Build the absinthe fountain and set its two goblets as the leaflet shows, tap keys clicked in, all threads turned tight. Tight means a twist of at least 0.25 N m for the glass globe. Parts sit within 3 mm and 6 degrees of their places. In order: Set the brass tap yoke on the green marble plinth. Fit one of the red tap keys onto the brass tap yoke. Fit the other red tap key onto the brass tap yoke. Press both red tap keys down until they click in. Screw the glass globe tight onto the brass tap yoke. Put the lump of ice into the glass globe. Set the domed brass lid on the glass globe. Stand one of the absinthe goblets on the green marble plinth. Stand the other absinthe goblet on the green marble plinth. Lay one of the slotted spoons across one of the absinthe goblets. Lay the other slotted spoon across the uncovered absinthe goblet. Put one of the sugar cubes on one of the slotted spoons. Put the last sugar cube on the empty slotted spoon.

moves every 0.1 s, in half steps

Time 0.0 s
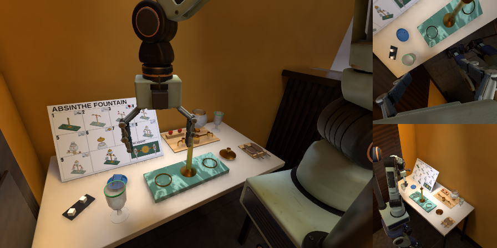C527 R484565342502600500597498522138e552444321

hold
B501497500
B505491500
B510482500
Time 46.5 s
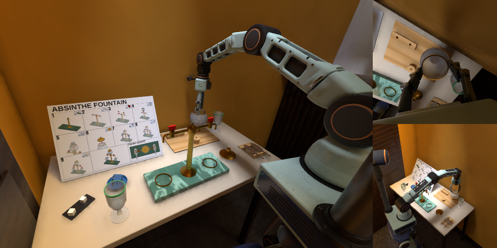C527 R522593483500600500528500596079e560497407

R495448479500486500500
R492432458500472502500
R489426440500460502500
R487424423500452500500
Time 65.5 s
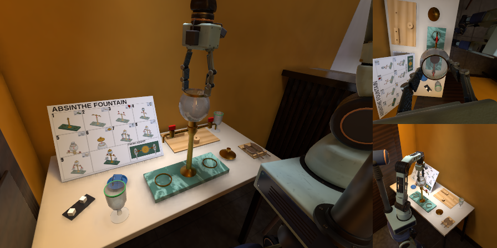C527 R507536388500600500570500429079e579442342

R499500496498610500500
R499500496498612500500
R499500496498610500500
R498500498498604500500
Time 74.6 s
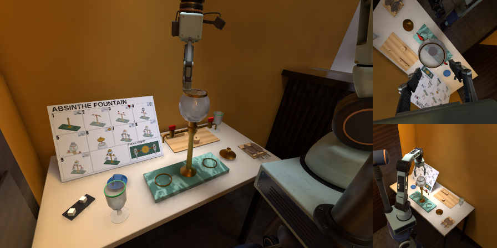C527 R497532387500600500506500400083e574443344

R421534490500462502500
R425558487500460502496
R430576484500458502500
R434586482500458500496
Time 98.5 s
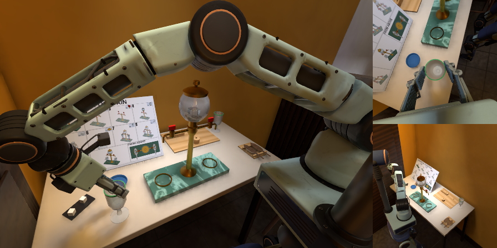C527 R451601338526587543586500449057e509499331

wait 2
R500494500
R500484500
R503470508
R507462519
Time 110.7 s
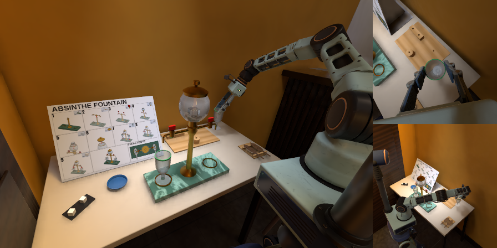C527 R551590481450586499497499600058e620496409

R476474403500486500500
R473484397498486500500
R473488397498486500500
R473492397498486500500
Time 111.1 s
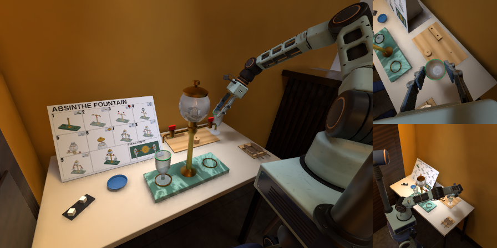C527 R546586459450587495488499599058e624483400

R475494397498486500500
R473498395498486500500
R475502397498486500500e508474475
R474506399498486500500
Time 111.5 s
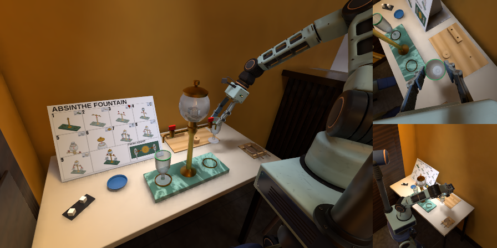C527 R540586436452587490478499598058e625474393

R476508403498488500500
R480510418498490500500
R485510437498492500500
R490508458
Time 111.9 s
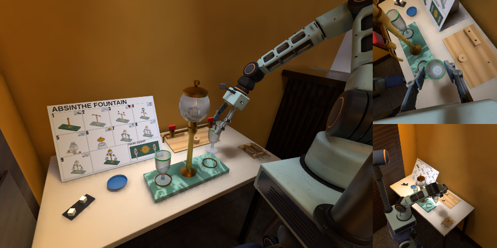C527 R536588420453587486472500596058e624470390

R495504477
hold
R500500498
hold
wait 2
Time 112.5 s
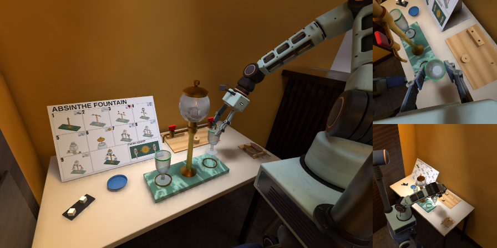C527 R536589418453587486471500596058e623470390

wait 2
R497500492
R495500477
R492500458
R490500444
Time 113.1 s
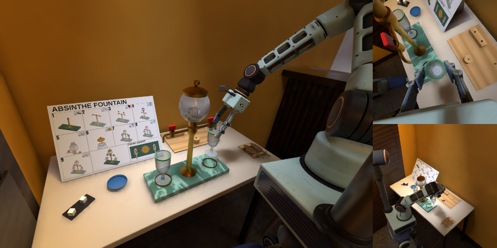C527 R535589414453587486471500596058e623468388

R488502442
R489504448
R493508465
R497510479
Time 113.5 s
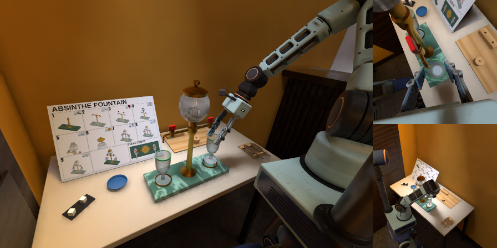C527 R532590403452587486472500596058e621465386

R499514492
R498514498
R500512500
hold
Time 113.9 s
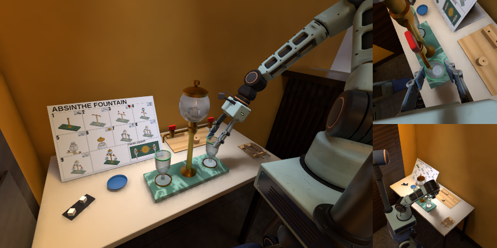C527 R532593402452587486471500596058e620467388

R500502500
hold
hold
R500502500500500500518
hold
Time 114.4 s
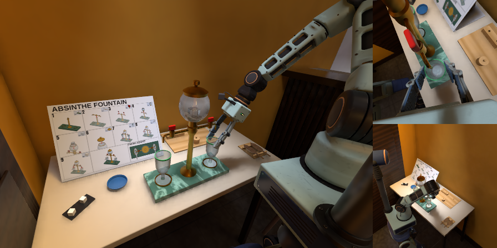C527 R532593402453587486471500596061e620467388

hold
hold
hold
hold
R504492503
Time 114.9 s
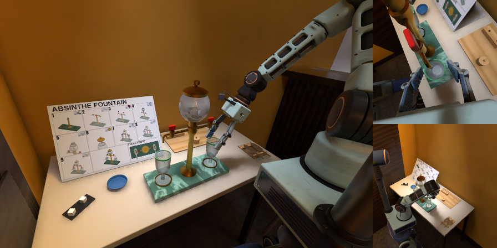C527 R532593402453587486471500596076e620467388

R510484503
R521478505500502500500
R535474509501508496496
R553478514503518492500
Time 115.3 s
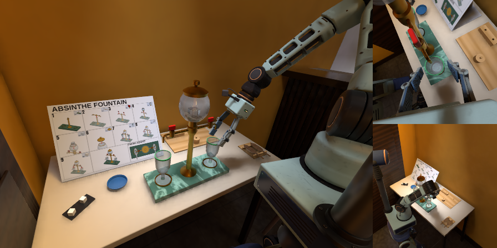C527 R537589403453587487474500597075e623464383

R570492518504528486491
R585510525503538482500
R591526529501544478494
R594536534500548476500
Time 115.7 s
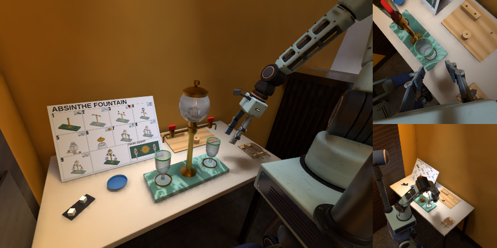C527 R554591408463593500500500600061e620455372

R594538534498550475494
R594540536496552475500
R592540538494552475497
R593542538490552474500
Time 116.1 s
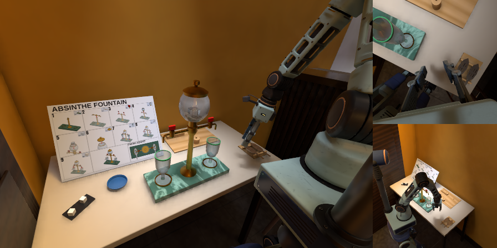C527 R574599416481598507538501593053e609453374

R592542536487552476500
R594542536487552476500
R592542536485552478500
R588542533485550482500
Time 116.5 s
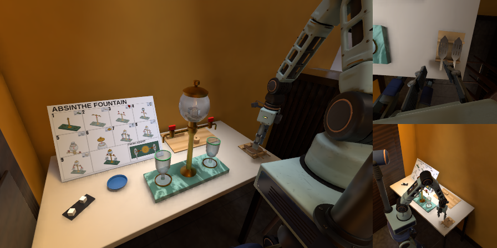C527 R594609423498600500570501571053e603459384

R582544530484546484500
R567540524486536486500
R546534517489526490500
R527526510495516495500
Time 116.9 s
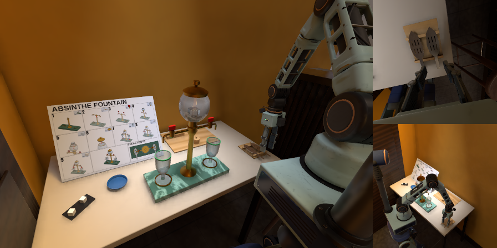C527 R609617428506599489587500549053e602469395

R511516506
R504508501
hold
hold
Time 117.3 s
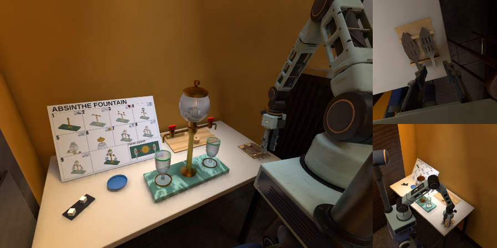C527 R610619429506599488588500547053e603471397

hold
hold
R498504500500500500493
R498510502500500500479
R498518502
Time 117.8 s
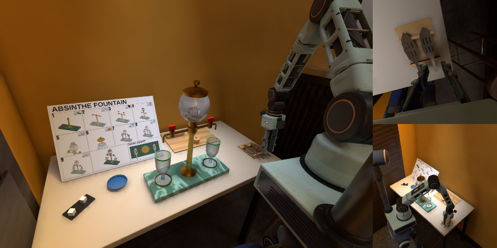C527 R610621429506599488588500547034e603472398

R498522502498498500486
R498520500
R500514500
R500508500
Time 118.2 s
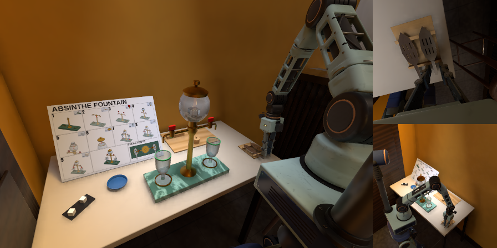C527 R610625429506599487588500548026e602475400

hold
hold
R500498500502500500474
hold
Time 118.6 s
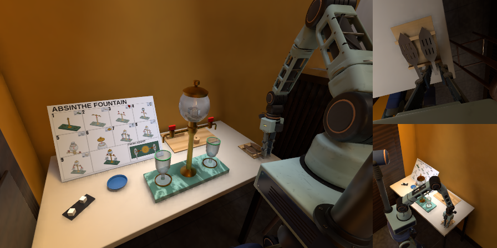C527 R610625429506599488588500548020e602475400

hold
hold
hold
hold
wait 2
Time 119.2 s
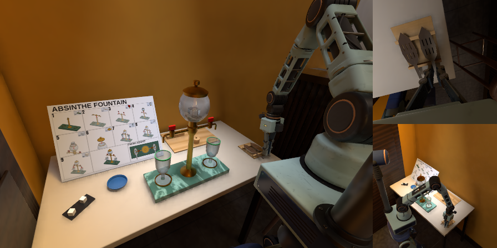C527 R610625429506599488588500548009e603475400

R498494500
R496486497
R487474492
R474464484
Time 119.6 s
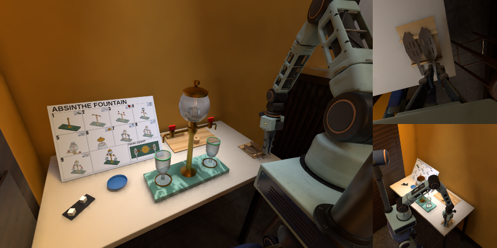C527 R608621428506599489588500548009e602472398

R455456473
R441454463
R429454457498498500500
R422454452
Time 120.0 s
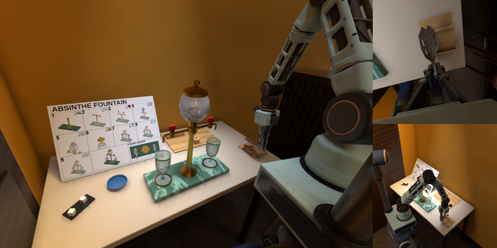C527 R595611420507599489587499549009e594463390

R420456452
R420456450
R420456450500498502500
R418454452
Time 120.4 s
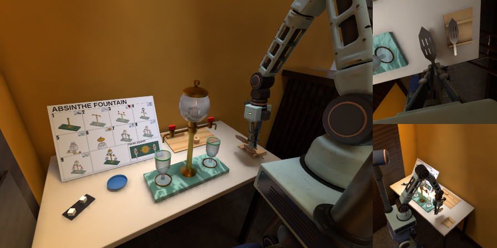C527 R577601409507599489587499549009e586455378

R420456452
R420456452
R420458452498498500500
R424460454
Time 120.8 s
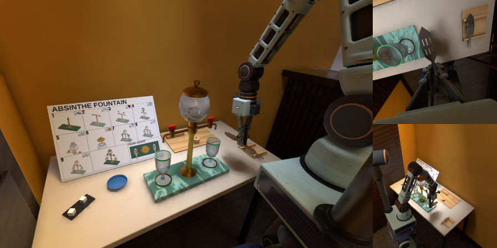C527 R560591399508599489586499550009e580449366

R437470462
R452480471
R468490483
R481498491
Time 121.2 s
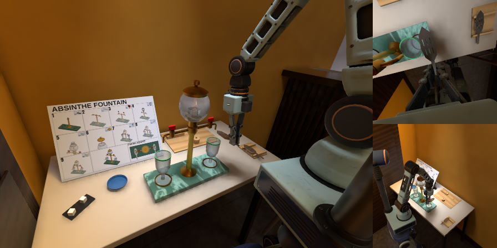C527 R551588393508599488586499550009e578447360

hold
hold
R500500500
hold
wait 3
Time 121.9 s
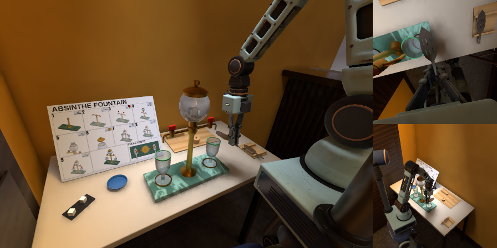C527 R550588393507599488586500550009e578447360

R490500497
R479500491
R466502483
R459502478
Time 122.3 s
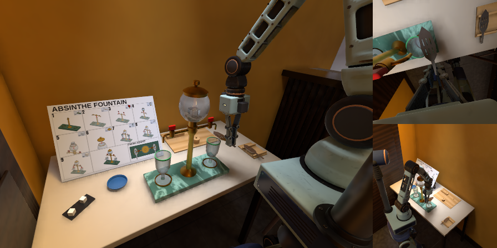C527 R546588391507599488586499550009e576447360

R464502481500500502500
R476502486
R487504494
R492506499
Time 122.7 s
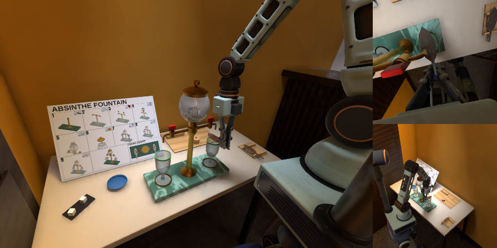C527 R541589388507599488587500550009e574448360

R496510499
R500512500
R502510500
hold
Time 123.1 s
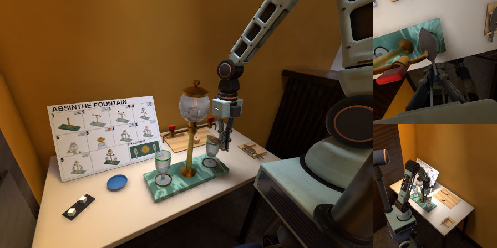C527 R540591388507599488587500550009e573449362

R500502500
hold
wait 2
R500500500500500500515
hold
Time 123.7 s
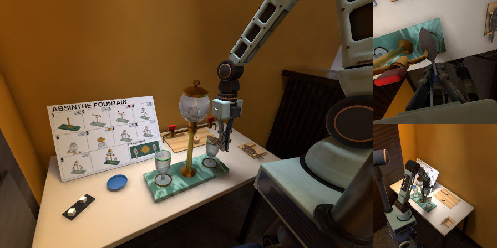C527 R540591388507599488587500550010e572449362

hold
hold
hold
hold
R503492496
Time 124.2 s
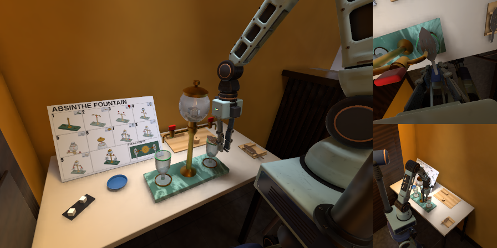C527 R540591388507599488587500550024e572449362

R507484495500500500504
R518472501
R533468509500500500509
R551476524500502500500
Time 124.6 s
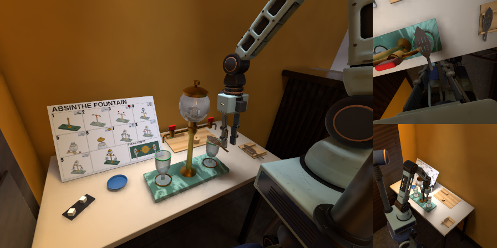C527 R545585389506599488587500550035e577446358

R565492536500502500508
R574516547500502498500
R579536552500502498508
R581550554
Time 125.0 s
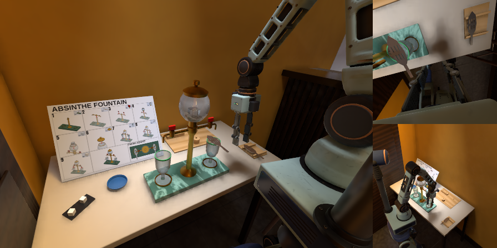C527 R561590399506599488587500549048e581447362

R579554554500502500504
R579556552
R578554550502502498500
R580554550502502498500
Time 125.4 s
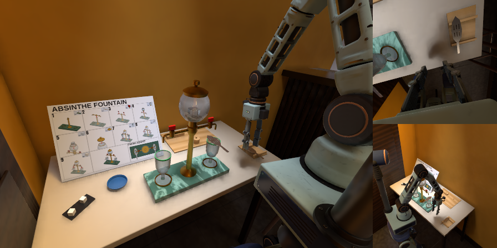C527 R579602410506599488588501547051e585454376

R577556552
R576556549500502498500
R570554547
R555546536
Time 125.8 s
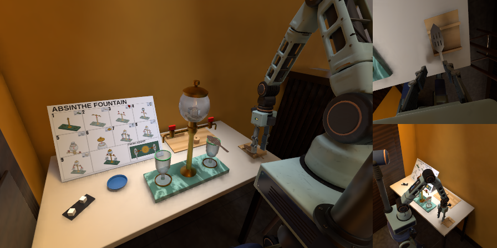C527 R594614420506599487589501546051e591463390

R541540526
R522528515
R509516507
R502506502502502500500
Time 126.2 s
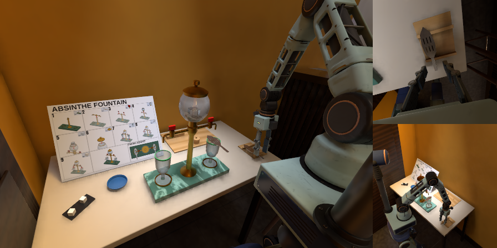C527 R599619423506599487589500546051e595469396

R500502500
hold
hold
hold
R500504500500498500494
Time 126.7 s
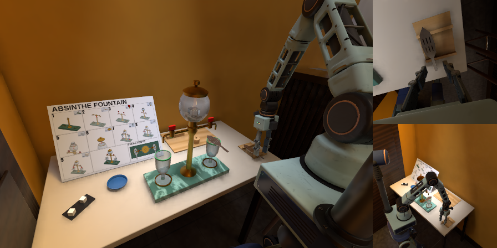C527 R599619423506599488589500546051e595469396

R498510500500498500480
R498518500
R500522500500500500481
R500520500
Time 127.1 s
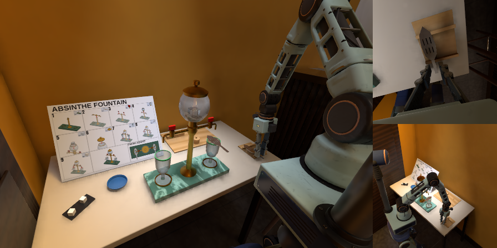C527 R598623423506599488589500546026e594471398

R500514500
R500508500
hold
hold
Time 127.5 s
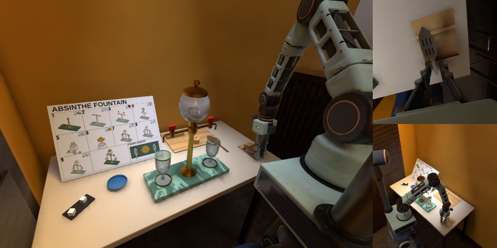C527 R598625423506599488589500546026e594473399

R500498500500500498474
hold
R500500500500500500500
hold
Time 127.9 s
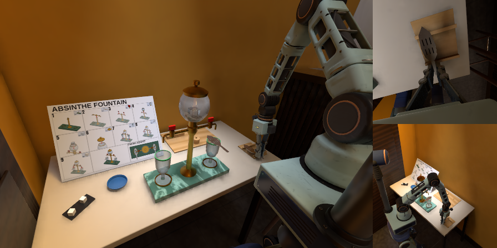C527 R598625423507599488589500546009e594473399

hold
hold
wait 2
R498492500
R496484497
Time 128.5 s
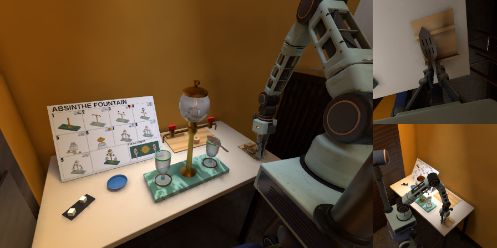C527 R598624423507599488589500546009e594472399

R488470488500498500500
R477456476
R463444462500496500500
R451440446498496500500
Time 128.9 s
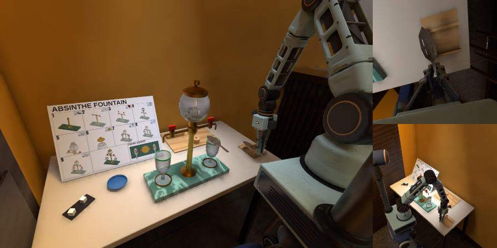C527 R594615418507599488588500548009e591464391

R443438437498494500500
R437436434498494500500
R435438432496494499500
R435438432496494499500
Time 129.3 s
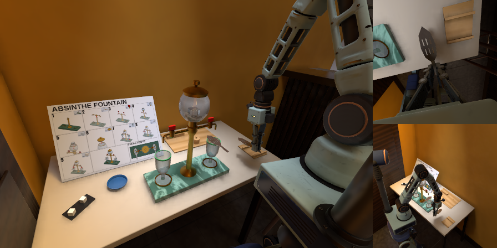C527 R581601404508599488586499552009e585453375

R433438432496494499500
R433440432496494499500
R432446429496494499500
R430454429496492499500
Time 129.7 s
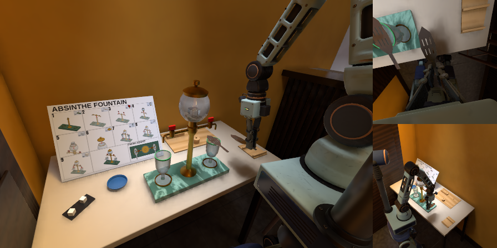C527 R566589390510599487583499556009e583445357

R426464426496492499500
R424474424498494502500
R424486422498496502500
R421494422499496504500
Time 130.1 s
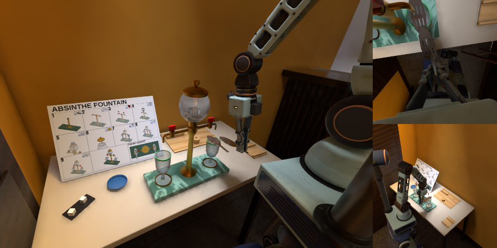C527 R551582373511599487580499560009e581442346

R416500423
R414504425501500504500
R409504430503502505500
R406504436503504507500
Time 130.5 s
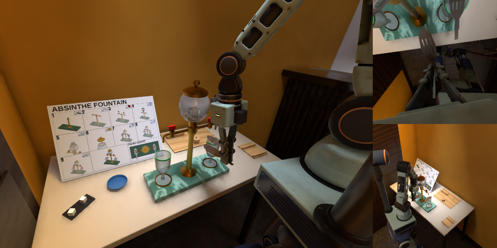C527 R533583357510599490580498561009e576443345

R403504447501508506500
R397506459501510504500
R393512474500510502500
R398516489498510502500
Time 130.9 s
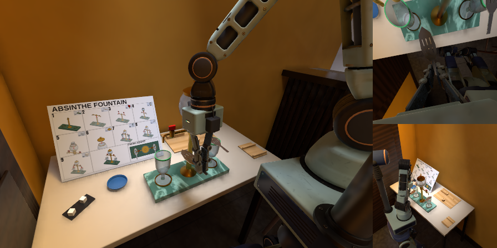C527 R511584348508599491583499556009e563447348

R417516504498510502500
R436516511498508502500
R460512512498504502500
R480506511
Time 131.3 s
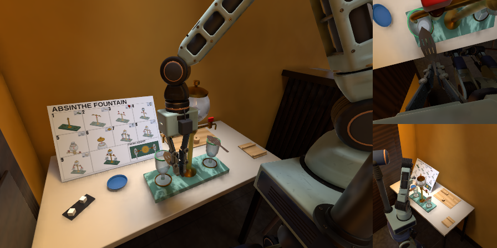C527 R497587349508599488586499551009e552453353

hold
hold
hold
hold
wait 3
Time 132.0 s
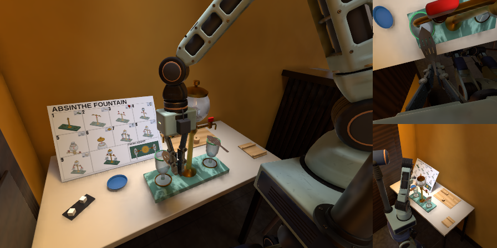C527 R496588350507599488586500551009e552454354

R495500509
R487502520500502500500
R479504533
R474504539
